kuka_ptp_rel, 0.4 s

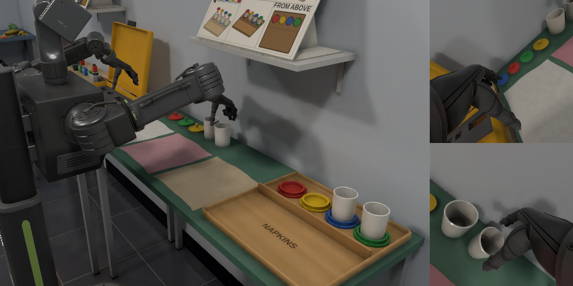R joints 106 8 -112 77 73 -62 77, 622 26 100, 0 0 -100, 100 1 0, 81, tips 12 -8 104, 20 83 106, 5 87 105, -8 33 55, -18 33 50. L joints 134 98 -111 124 81 -79 27, 415 405 182, 0 0 -100, -100 0 0, 81, tips 13 10 103, 18 -89 104, 3 -90 105, -11 -90 102, -24 -88 86. Torso joints 608. Base. Camera -225 -1116 645, 53 74 -41, 81 -58 0

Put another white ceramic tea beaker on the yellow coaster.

R: PTP_REL {A1 -2.11, A2 -0.56, A3 -0.84, A4 -0.45, A5 -2.14, A6 0.97, A7 1.68}
R: GRIP(80.0)
R: SET_middle({middle_x 0.1, middle_y -1.1, middle_z -0.4})
